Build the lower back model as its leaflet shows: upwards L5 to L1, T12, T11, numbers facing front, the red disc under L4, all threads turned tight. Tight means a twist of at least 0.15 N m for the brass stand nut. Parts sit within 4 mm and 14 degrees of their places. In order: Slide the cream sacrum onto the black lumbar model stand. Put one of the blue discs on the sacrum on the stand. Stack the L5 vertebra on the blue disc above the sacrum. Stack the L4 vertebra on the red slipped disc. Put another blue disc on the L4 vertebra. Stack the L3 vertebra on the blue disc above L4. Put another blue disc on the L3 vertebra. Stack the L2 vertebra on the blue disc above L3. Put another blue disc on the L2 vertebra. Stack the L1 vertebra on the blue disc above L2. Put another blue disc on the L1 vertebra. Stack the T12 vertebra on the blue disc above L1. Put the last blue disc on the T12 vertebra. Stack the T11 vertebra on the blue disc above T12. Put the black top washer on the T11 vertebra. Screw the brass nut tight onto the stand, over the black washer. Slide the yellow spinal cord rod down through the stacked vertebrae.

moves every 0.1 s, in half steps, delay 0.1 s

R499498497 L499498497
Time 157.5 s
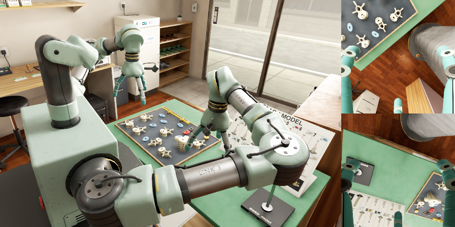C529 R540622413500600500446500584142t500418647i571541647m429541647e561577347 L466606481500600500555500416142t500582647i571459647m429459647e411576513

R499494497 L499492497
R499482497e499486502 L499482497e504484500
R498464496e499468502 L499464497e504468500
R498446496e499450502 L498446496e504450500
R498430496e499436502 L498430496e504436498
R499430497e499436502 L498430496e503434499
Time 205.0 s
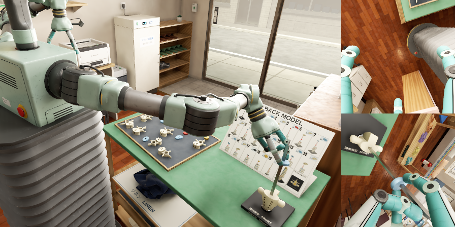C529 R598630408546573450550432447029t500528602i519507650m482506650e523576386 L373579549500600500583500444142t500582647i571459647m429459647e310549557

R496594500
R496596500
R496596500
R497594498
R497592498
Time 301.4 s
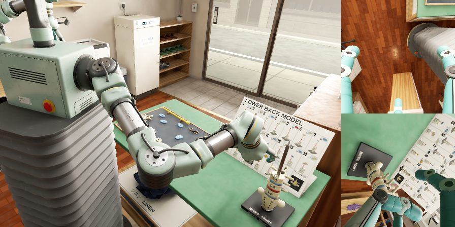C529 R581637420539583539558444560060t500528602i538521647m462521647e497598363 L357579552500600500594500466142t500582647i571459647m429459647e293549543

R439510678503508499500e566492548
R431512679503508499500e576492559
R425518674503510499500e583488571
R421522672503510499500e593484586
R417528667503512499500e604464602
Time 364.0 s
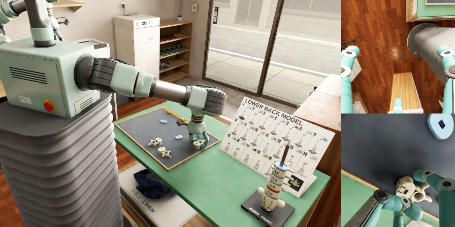C529 R538685500500600500572500570056t500528602i535519647m466520647e540592437 L356579552500600500594500466142t500582647i571459647m429459647e293549543

Ri490495500m509495500
hold
Ri490495500m509495500
Ri491495499m509495499
Ri490495499m509495500
Ri489495498m510495499
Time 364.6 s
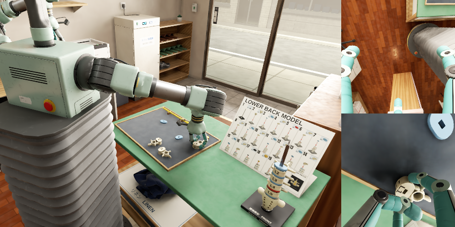C529 R538685500500600500572500570042t500528602i526514648m473514647e540592437 L356579552500600500594500466142t500582647i571459647m429459647e293549543

Ri488496498m511497499
Rm513497498
Ri489498497
hold
hold
R497488498
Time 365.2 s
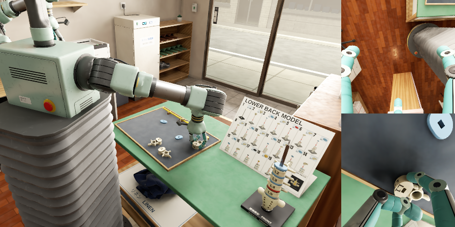C529 R538684500500600500572500570040t500528602i526511649m474512649e540591437 L356579552500600500594500466142t500582647i571459647m429459647e293549543

R498470496
R496442491
R497412482
R498386458
R496370434
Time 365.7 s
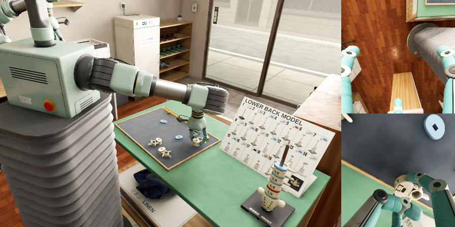C529 R538676498500600500572500570040t500528602i526511649m474512650e540588435 L357579552500600500594500466142t500582647i571459647m429459647e293549543

R495360410
R493356397
R494352393500500500500
R497350392
R501348392500502500500
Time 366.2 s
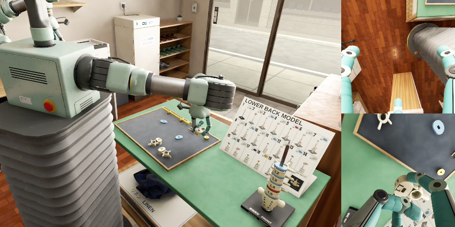C529 R538650482500600501572499570040t500528602i526511649m474512650e540574415 L356579551500600500594500466142t500582647i571459647m429459647e293549543

R508348392e453444386
R521348395e450452396
R534352396500502500500e449464407
R552358398
R569366397
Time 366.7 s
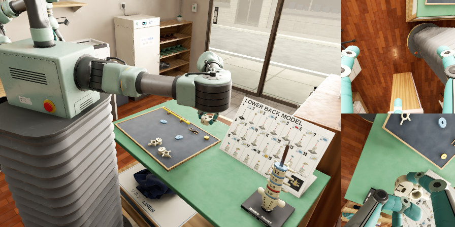C529 R541622462501600501573498569040t500528602i526511649m474512650e531562393 L356579551500600500594500466142t500582647i571459647m429459647e293549543

R588380397
R602392396e472474466
R615408395499502497500e482484479
R622422390e493488493
R627438386e502496504
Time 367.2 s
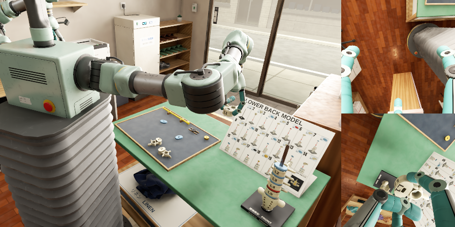C529 R559600442501600502573498568040t500528602i526511649m474512650e523556383 L356579551500600500594500466142t500582647i571459647m429459647e293549543

R629450383e513500517
R628464377e521508527
R628474374501502498500e526504537
R620484375
R609496382499502497500
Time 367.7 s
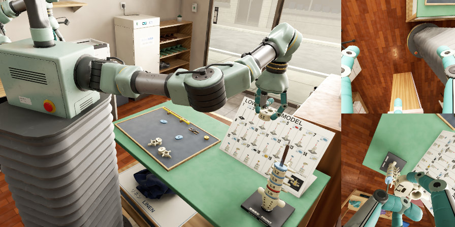C529 R584592420501600503574497568040t500528602i526511649m474512650e525556385 L357579551500600500594500466142t500582647i571459647m429459647e293549543

R581514407e534512554
R553530437
R527534465
R513530482
R504518493
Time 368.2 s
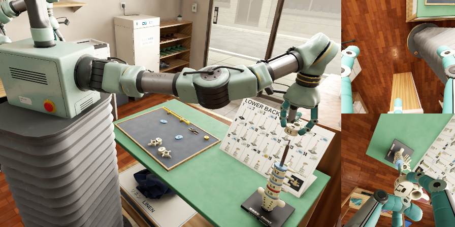C529 R598596405502600503574497567040t500528602i526511649m474512650e531558394 L357579552500600500594500466142t500582647i571459647m429459647e293549543

R499510497
hold
hold
hold
hold
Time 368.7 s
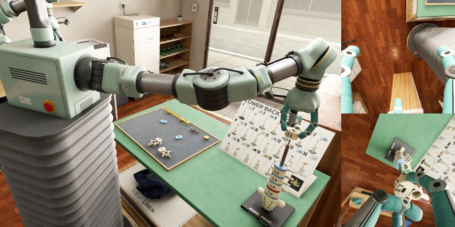C529 R599598405502600502574497567040t500528602i526511649m474512650e531559393 L357579551500600500594500466142t500582647i571459647m429459647e293549543

hold
hold
R494496499
hold
hold
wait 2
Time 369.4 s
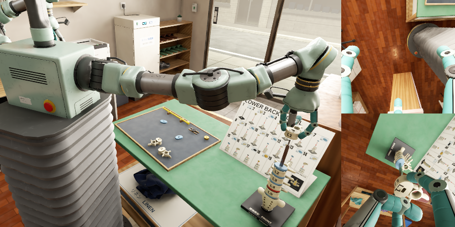C529 R598598405502600502574497567040t500528602i526511649m474512650e530559393 L357579551500600500594500466142t500582647i571459647m429459647e293549543

R498498499
R498502499498498499500
R498506499
R498510499497496498500
R497512498
R497512498
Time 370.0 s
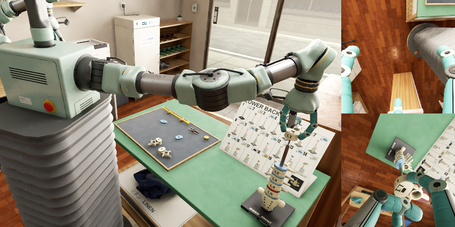C529 R598599405503600501573497568040t500528602i526511649m474512650e530560393 L357579551500600500594500466142t500582647i571459647m429459647e293549543

R497512498499498497500
R497510498
R497508498
hold
hold
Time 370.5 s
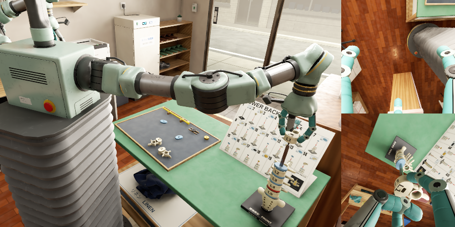C529 R598602405504600500572497569040t500528602i526511649m474512650e529561391 L357579551500600500594500466142t500582647i571459647m429459647e293549543

hold
hold
R497504498
R497510498
R497522498504500498500
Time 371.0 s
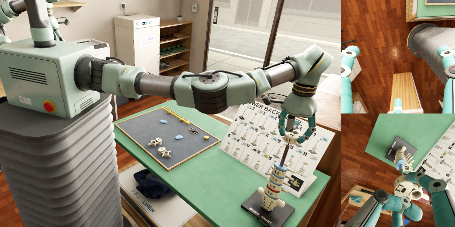C529 R598603405504600500572497569040t500528602i526511649m474512650e529561391 L357579551500600500594500466142t500582647i571459647m429459647e293549543

R497528498507500493500
R495530497515500483500
R492528495522500476500
R490524494532500468500
R490522494537500464500e433558414
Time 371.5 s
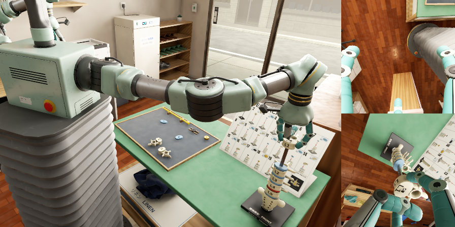C529 R598608404512599507572486568040t500528602i526511649m474511649e525563384 L357579552500600500594500466142t500582647i571459647m429459647e293549543

R492522495539500460500
R492524495539500460500
R493532496537500464500
R493544496532500468500
R495564497524500477500e454592476
